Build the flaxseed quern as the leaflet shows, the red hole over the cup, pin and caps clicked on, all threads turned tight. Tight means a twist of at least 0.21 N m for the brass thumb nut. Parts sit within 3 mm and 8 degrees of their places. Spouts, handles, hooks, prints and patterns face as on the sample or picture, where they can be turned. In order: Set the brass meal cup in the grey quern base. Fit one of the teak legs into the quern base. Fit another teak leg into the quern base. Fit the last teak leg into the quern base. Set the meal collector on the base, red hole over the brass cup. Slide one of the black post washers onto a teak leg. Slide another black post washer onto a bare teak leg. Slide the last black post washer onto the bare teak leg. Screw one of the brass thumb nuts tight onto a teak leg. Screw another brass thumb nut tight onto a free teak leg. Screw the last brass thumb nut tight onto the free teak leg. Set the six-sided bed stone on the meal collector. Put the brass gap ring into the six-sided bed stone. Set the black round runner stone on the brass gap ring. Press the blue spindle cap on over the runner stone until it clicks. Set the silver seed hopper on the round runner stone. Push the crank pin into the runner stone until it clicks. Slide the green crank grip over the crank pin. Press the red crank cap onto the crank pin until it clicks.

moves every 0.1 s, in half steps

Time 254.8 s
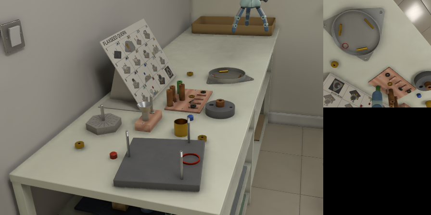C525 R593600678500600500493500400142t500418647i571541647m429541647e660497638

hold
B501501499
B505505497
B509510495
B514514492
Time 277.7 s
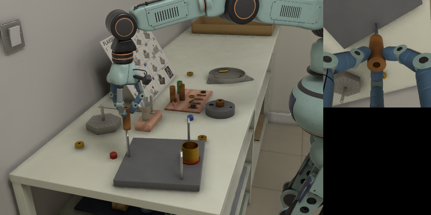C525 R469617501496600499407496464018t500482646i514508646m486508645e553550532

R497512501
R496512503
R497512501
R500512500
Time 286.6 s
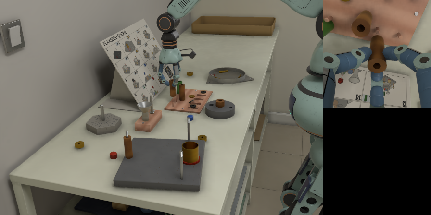C525 R504640615502600499443501418018t500483646i515509646m485508646e565521591

R501484457
R499470419500502500500t500511495i489492494m512491493
R501464400
R501468395
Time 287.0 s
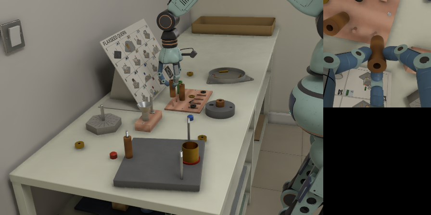C525 R504635603502600499442501418018t500483646i515509646m485508646e567515583

R501470400
R500470397500502500500
R499472399
R499474399
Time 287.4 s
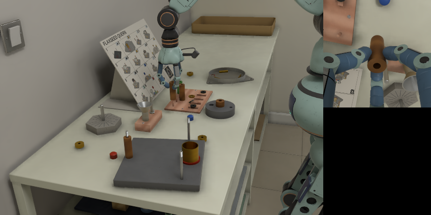C525 R504628578502600500442501419018t500483646i515509646m485508646e570509571

R500474397497502501500
R501474395
R502476398
R500478397500502500500
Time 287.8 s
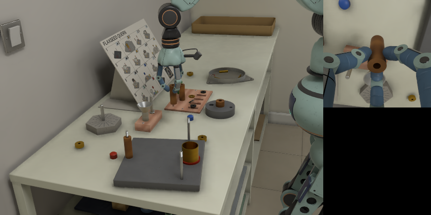C525 R504622555501600500441501419018t500483646i515509646m485508646e572506561

R499480396
R500480394
R500482397
R500482397499502502500
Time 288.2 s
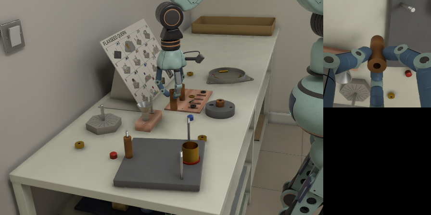C525 R504618532501600500440501420018t500483646i515509646m485508646e573505550

R501484395
R501486395
R501488395498502499500i490492495m513491492
R501490395
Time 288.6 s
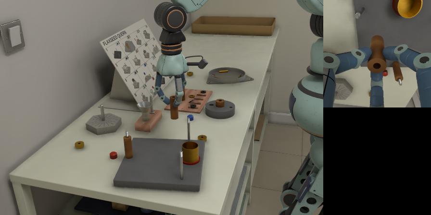C525 R505615509501600500439501421018t500483646i515508646m485508646e574508539

R501494395499502502500
R502496394499502502500
R502502394
R503506396
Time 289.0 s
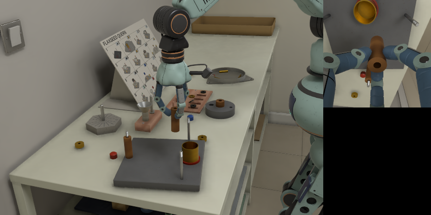C525 R505614486500600500438500422018t500483646i516508646m486508646e573515527

R503510417499502502500
R504512440
R503508470
R500502491i489493494m511491493
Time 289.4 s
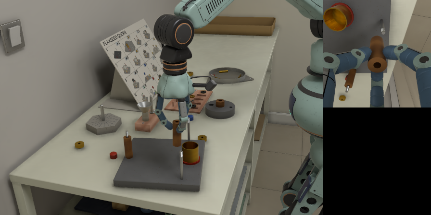C525 R506616472499600500437500422018t500483646i516508646m486508646e572521520

hold
hold
R510504490497500496500
R518510480498500492500
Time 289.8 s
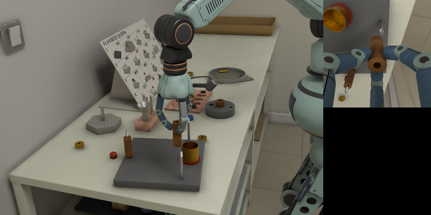C525 R507616471500600499437500422018t500483646i516508646m486508646e572521520

R513512485
R502512497
R497512501
R497514501
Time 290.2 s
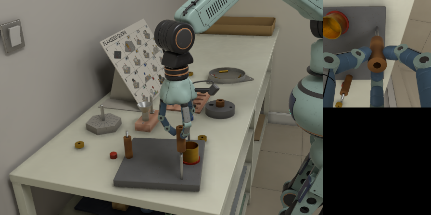C525 R508619469503600499437501422018t500483646i516508646m486508646e571523518

R497512501
R500510500
R500506500
hold
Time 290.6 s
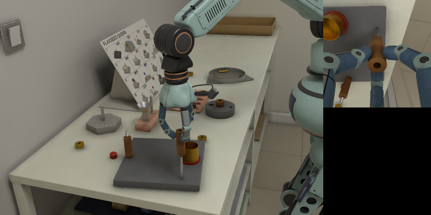C525 R508621469503600499437501422018t500483646i516508646m486508646e571524518

hold
Rm511490493
R500504500
R500528500
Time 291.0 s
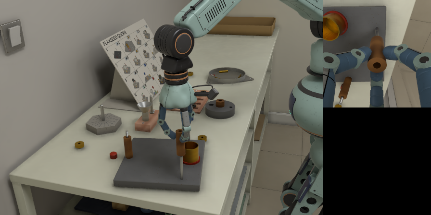C525 R508622469503600499437501422018t500483646i515508646m486508646e571525518

R500552500
R500564500
R500564500
R500558500
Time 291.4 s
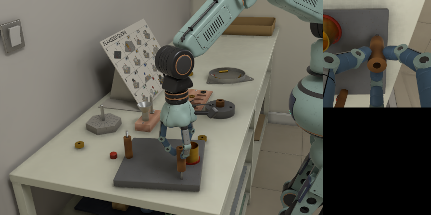C525 R508634469503600499437501422018t500483646i515508646m486507646e568531516

R500548500
R500532500
R500516500
R500506500
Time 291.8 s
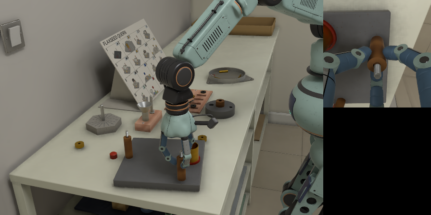C525 R508642469503600499437501422018t500483646i515508646m486507646e567535515

hold
hold
Rt500506498i495496498m506495497
Rt500501500i499500500m501500500
Rt500498500i502501500m498501500
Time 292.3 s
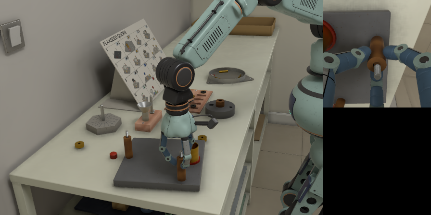C525 R508642469503600499437501422019t500482647i516508646m485508646e567535515

Rt500496500i503502500m496502500
Rt500492499i506504499m493504499
Ri506504500m493504500
Ri504503501m496503501
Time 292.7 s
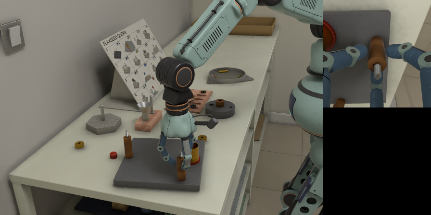C525 R508642469503600499437501422029t500477646i520511646m481511646e567535515

Ri502501501
hold
hold
R500478500
R500440500
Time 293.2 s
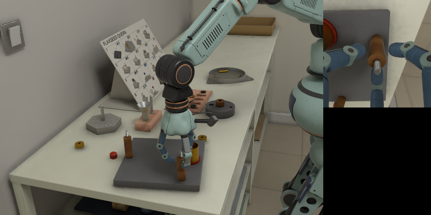C525 R508639469503600499437501422036t500474646i523513647m478513647e567534515

R502416513t500499501i500501500m499501500
R504412534
R504420558500502500500
R505424574500504500500
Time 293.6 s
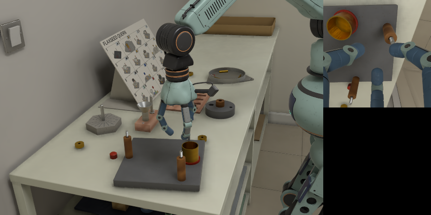C525 R509620478502600499436500423038t500473647i523514647m477513647e571520522

R506434584500504500500
R506444588501504498500
R505456590503504499500
R504462596502506501500
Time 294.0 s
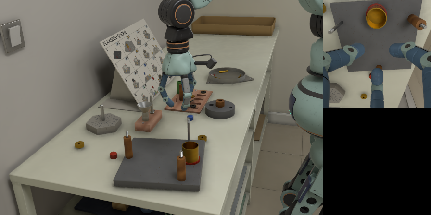C525 R510609497502600499434500425038t500473647i523514647m477514647e577507534

R505472601
R506480604501504498500
R504488603503504499500
R504494603502504501500
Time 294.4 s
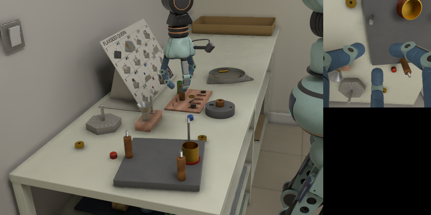C525 R511605520502600499431500427038t500473647i523514647m477514647e581499546

R504500603502504501500
R503506605503504499500
R504510603501504498500
R504516603500504500500
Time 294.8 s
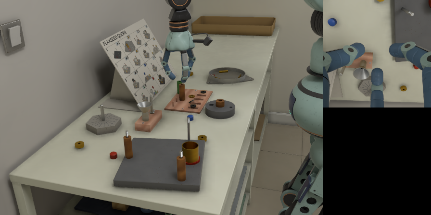C525 R511606543502600499429500429038t500473647i523514647m477514647e583496555

R503520605502504501500
R502522602502504501500
R503526598
R503530600502502501500
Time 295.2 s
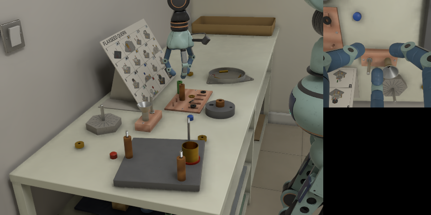C525 R512611563501600499428500431038t500473647i523514647m477514647e582497565

R503532598502504501500
R503536598
R503538598502504501500
R503540598
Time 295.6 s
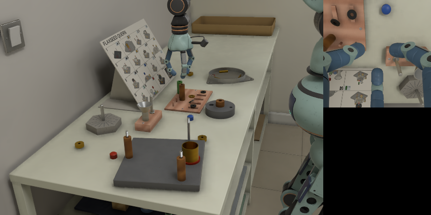C525 R513618584501600499426500433038t500473647i523514647m477514647e579500574

R504544596502504501500
R504546592
R504548592503502499500
R502550591502502501500
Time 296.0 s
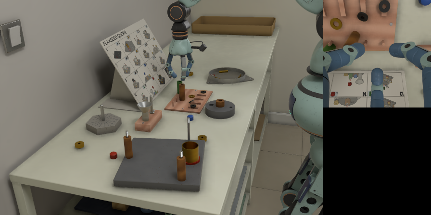C525 R513630608501600499424500434038t500473647i523514647m477514647e575507585

R503548580502504501500
R502540561
R502526538
R501510514
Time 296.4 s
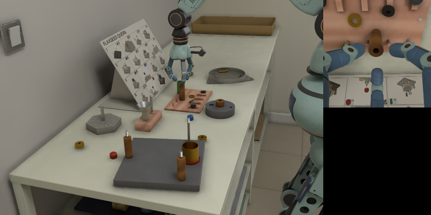C525 R514637619500600499424500436038t500473647i523514647m477514647e572514593

R501502503
hold
hold
R498526499
R499550497
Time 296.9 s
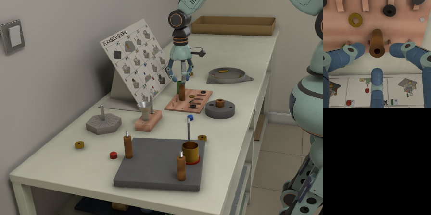C525 R514639619500600500424500436038t500473647i523514647m477514647e571516593

R500544500
R500524500
hold
hold
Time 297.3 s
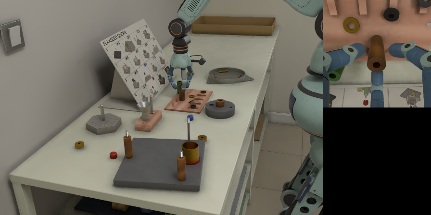C525 R514646619500600500424500436038t500473647i523514647m477514647e568519595

Rt500507500i494496500m506496500
Rt500504499i498498499m502498499
Rt500506498i493495497m507496497
Rt500506500i495497500m505497500
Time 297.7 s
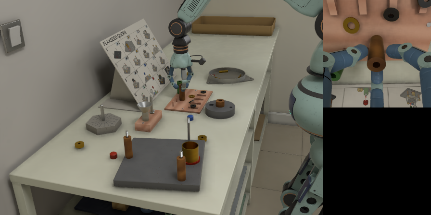C525 R514646619500600500424500436030t500477647i520511647m480511647e568519594

Rt500504501i497498501m503498501
Rt500503501i498499501m502499501
Rt500501500m502499500
Rt500505498i494497497m506497497
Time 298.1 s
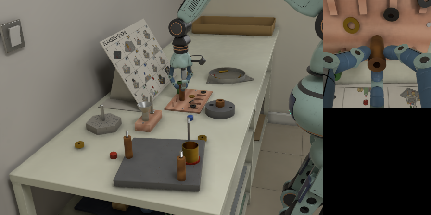C525 R514646619500600500424500436021t500482647i516509647m484509647e568519594

Rt500509496i489494495m511494495
Rt500511494i486492492m513492492
Rt500510495i487493493
Ri488493493
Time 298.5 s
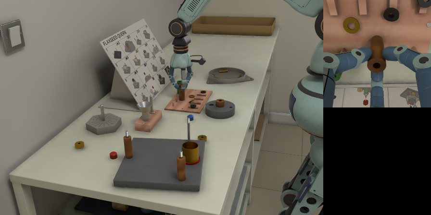C525 R514646619500600500424500436018t500483646i514508646m485509646e568519594

Rm512493494
hold
Ri489493494
hold
R500498500
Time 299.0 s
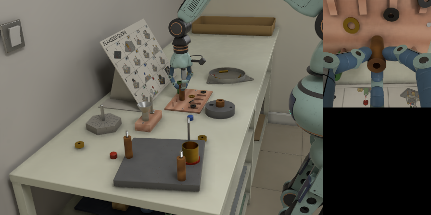C525 R514646619500600500424500436018t500483646i514508646m485509646e568519594

R500486500
R500472500
R500470500
R500476500
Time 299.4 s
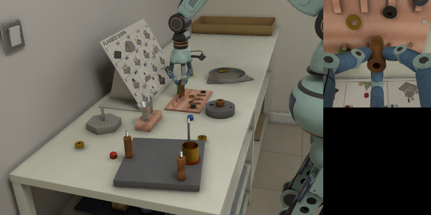C525 R514641619500600500424500436018t500483646i514508646m485509646e570516594

R500486500
hold
hold
hold
R504476461
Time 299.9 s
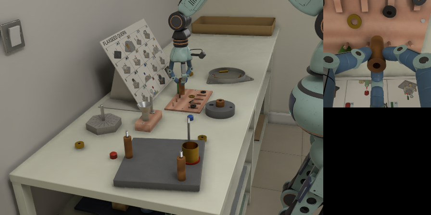C525 R514639619500600500424500436018t500483646i514508646m485509646e571515593

R506452421
R506446403500502500500
R505454402
R500458402500502500500
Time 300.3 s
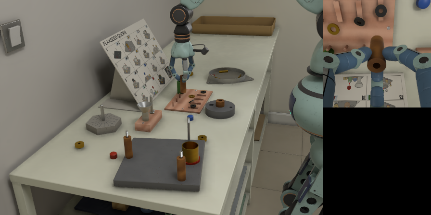C525 R515629600500600500423500436018t500483646i514508646m485509646e575506582

R499460399m512492493
R500464397498502499500
R499468399498502499500
R499470396498502499500
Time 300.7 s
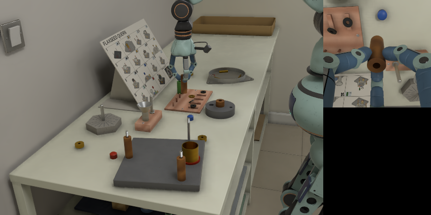C525 R515622581500600501422500437018t500483646i514508646m485508646e579499571

R497472395
R499476396500502500500
R499478396
R498482393498502499500
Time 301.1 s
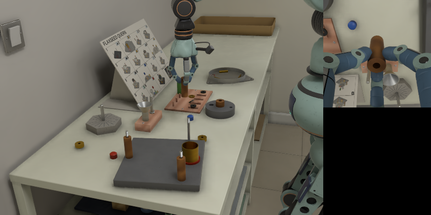C525 R515615554500600501421501439018t500483646i514508646m485508646e582497560

R498488393
R500494394497502501500
R500500394
R500508415500502500500
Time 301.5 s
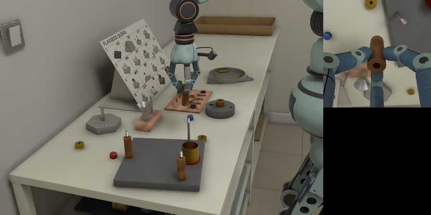C525 R515614531500600501420500440018t500483646i514508646m485508646e582498550

R502514439
R501510469
hold
R500500500497500501500
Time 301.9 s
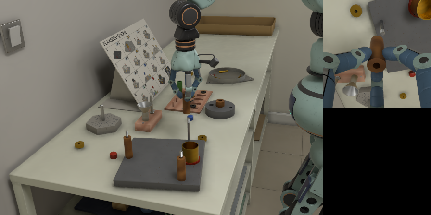C525 R515616523500600501420501440018t500483646i514508646m485508646e580500546

hold
hold
R507504488501500498500
R512510475
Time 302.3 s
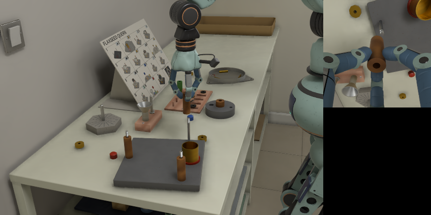C525 R515616522500600500420500440018t500483646i514508646m485508646e580500546

R506512481
R500512496
R497512501
R497512501
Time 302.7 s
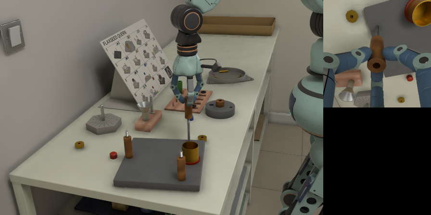C525 R516619519501600501420501440018t500483646i514508646m485508646e579501544

R497512501
R500512500
hold
Ri490493495
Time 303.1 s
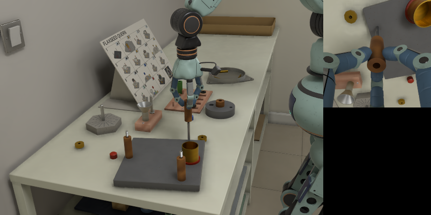C525 R516621519500600501420501440018t500483646i514508646m485508646e578502544

hold
hold
R500528500
R500556500
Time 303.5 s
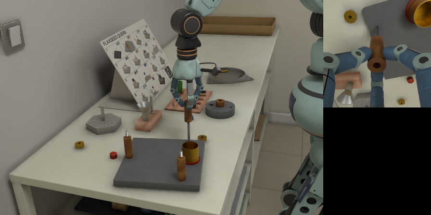C525 R516623519500600501420501440018t500483646i515508646m485508646e577503544

R497568501
R497562501500500500500
R500556500
R500548500
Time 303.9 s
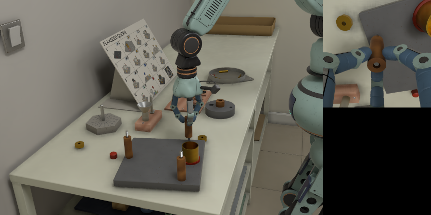C525 R516637519501600501420501440018t500483646i515508646m485508646e571510542

R500532500
R500516500
hold
hold
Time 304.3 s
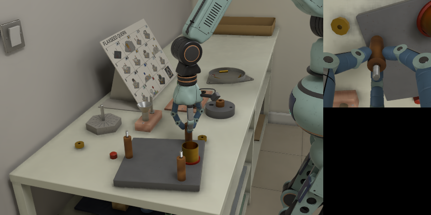C525 R516642519501600501420501440018t500483646i515508646m485508646e569513541

hold
Rt500508496i492495496m509494495
Rt500503499i497498499m503498499
Rt500499500i501501500m499501500
Rt500497500i503502500m497502500
Rt500495500i504502500m496502500
Rt500492500i507504500m493504500
Rt500494500i505503500m495503500
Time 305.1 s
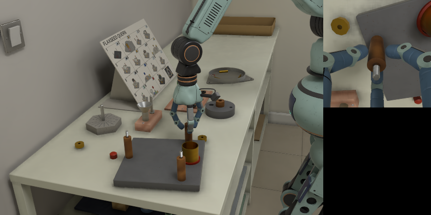C525 R516642519501600501420501440031t500476646i520511646m480512646e569513541

hold
Rm499501500
Rm500500501
R500494500
R500458500
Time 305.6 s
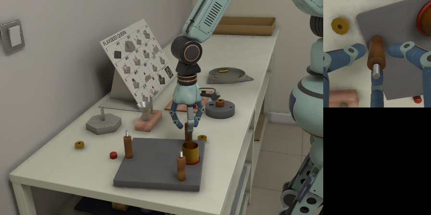C525 R516640519501600501420501440036t500474646i522512646m478513647e569513541

R502422505t500493500i506504500m494503500
R512410527500504500500t500481501i516510501m484509500
R523416554500510500500t500471501i526515501m474515500
R530430574500514500500t500465500i532518500m468518500
